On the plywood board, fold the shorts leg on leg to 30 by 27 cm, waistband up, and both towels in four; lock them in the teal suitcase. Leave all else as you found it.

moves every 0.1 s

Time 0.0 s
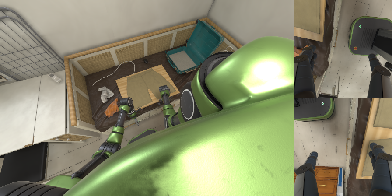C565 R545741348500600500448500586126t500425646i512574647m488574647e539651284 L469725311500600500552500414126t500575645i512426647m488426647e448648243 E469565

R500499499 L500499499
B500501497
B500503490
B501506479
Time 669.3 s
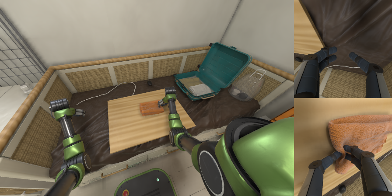C546 R535686402451586510415454474003t500489644i512509647m488509646e550645306 L371663359518590540403522493030t500524645i512477646m488477646e418643269 E482546

R496479498
R495474498501500500500
R493471499502501500500
R492469499
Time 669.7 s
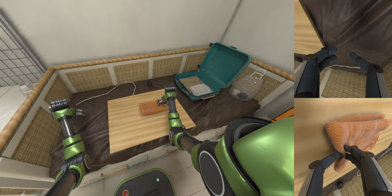C546 R532678404451586511415455473002t500489644i512508647m488509646e549644310 L370662361517590540403522492030t500524645i512477646m488477646e418642272 E482546

R490467499502501499500
R490465500
R488464500502501499500
R487462500502502500500
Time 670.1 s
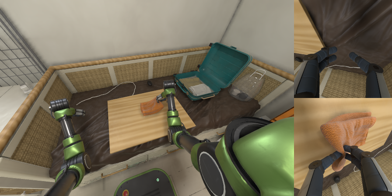C546 R530668402452587513414456474002t500489644i512508647m488509646e548644309 L371663359518590540403522493030t500524645i512477646m488477646e418642269 E482546

R484461501503502500500
R483460502503502500500
R480459504503502499500
R479459505503502499500
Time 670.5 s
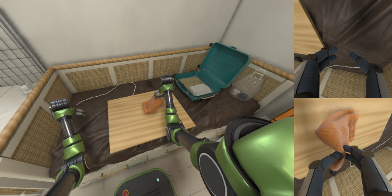C546 R524655403453586517413458474002t500489644i512508647m488509646e545641312 L371663359518590540403522493030t500524645i512477646m488477646e418642269 E482546

R478460506503502499500
R477461507504502500500
R477464508504503500500
R476467508504503499500
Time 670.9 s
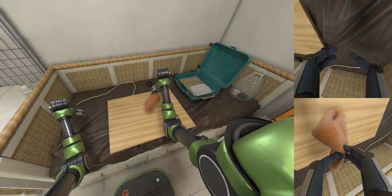C546 R517643405454586522412459475002t500489644i512508646m488509646e541637317 L371663359518590540403522493030t500524645i512477646m488477646e418643269 E482546

R476470510503503499500
R475473511503503499500
R475475513503503500500
R474477515503503500500
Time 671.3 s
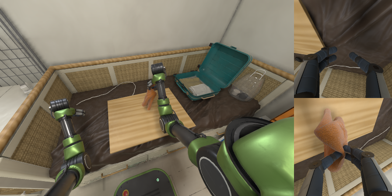C546 R510636409455586526411461476002t500489644i512508646m488509646e535631322 L371663359518590540403522493030t500524645i512477646m488477646e418643269 E482546

R475480516503503500500
R475482517503503500500
R477484517503503500500
R478486516503503500500
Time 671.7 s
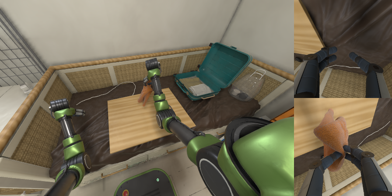C546 R500628418456585530410462478002t500489644i512508646m488509646e530624329 L370662361517590540403522492030t500524645i512477646m488477646e418642272 E482546

R480487515
R482489513502502500500
R488493509
hold
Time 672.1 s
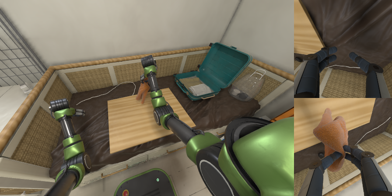C546 R496626419457584533410462479002t500489644i512508646m488509646e527620329 L371663359518590540403522493030t500524645i512477646m488477646e418643269 E482546

R499498501
hold
hold
hold
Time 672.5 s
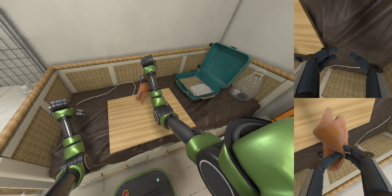C546 R495626419457584533410462479002t500489644i512508646m488509646e526620329 L371663359518590540403522493030t500524645i512477646m488477646e418643269 E482546

hold
hold
hold
hold
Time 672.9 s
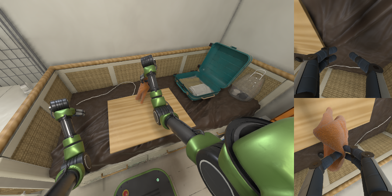C546 R495626419457584533410462479002t500489644i512508646m488509646e526620329 L371663359518590540403522493030t500524645i512477646m488477646e418643269 E482546

hold
R500499499
hold
hold
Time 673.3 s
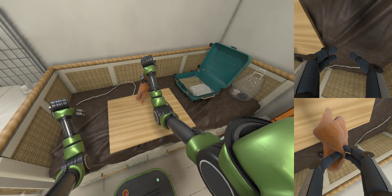C546 R494625422457584533410462479002t500489644i512508646m488509646e526619332 L370662361518590540403522492030t500524645i512477646m488477646e418642272 E482546

hold
hold
hold
hold
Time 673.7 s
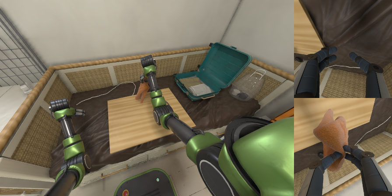C546 R494625422457584533410462479002t500489644i512508646m488509646e526619332 L370662361518590540403522492030t500524645i512477646m488477646e418642272 E482546

hold
hold
hold
hold
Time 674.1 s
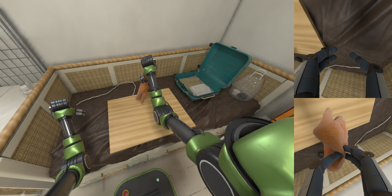C546 R495626419457584533410462479002t500489644i512508646m488509646e526620329 L371663359518590540403522493030t500524645i512477646m488477646e418643269 E482546

hold
hold
hold
hold
hold
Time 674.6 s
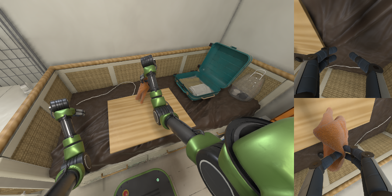C546 R494625422457584533410462479002t500489644i512508646m488509646e526619332 L370662361518590540403522492030t500524645i512477646m488477646e418642272 E482546

hold
hold
hold
hold
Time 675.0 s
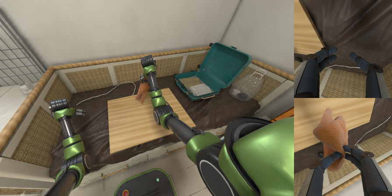C546 R494625422457584533410462479002t500489644i512508646m488509646e526619332 L370662361518590540403522492030t500524645i512477646m488477646e418642272 E482546

hold
hold
hold
hold
B500497501
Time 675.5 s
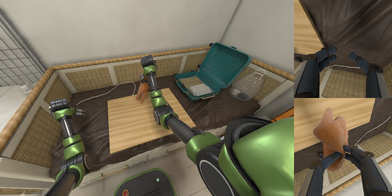C546 R494625422457584533410462479002t500489644i512508646m488509646e526619332 L370662361518590540403522492030t500524645i512477646m488477646e418642272 E482546

B499491502
B498483504
B497475505
B496468507
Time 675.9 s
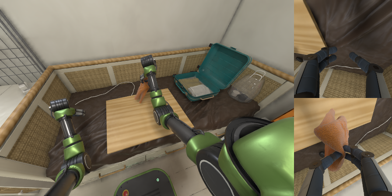C546 R495626422457584533410462479002t500489644i512508646m488509646e526620331 L372663360518590540403522492030t500524645i512477646m488477646e418642271 E482546

B495462509
B495456511
B494450512
B493444513
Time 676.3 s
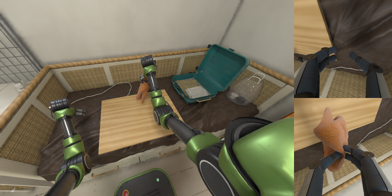C546 R498627421457584533410462479002t500489644i512508646m488509646e527620330 L374664359518590540403522492030t500524645i512477646m488477646e419643270 E482546

B493439514
B493435515
B492432515
B492429516
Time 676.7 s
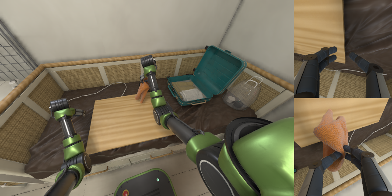C547 R499632417457584533410462479002t500489644i512508646m488509646e528626326 L375669355517590540403522492030t500524645i512477646m488477646e420649266 E482546

B492427517
B492425518
B492425517
B492425517
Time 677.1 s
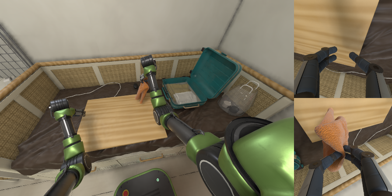C546 R494625421457584533410462479002t500489644i512508646m488509646e522619329 L370662359517590540403522492030t500524645i512477646m488477646e414642269 E482546

B492426517
B492427517
B492430516
B492433516
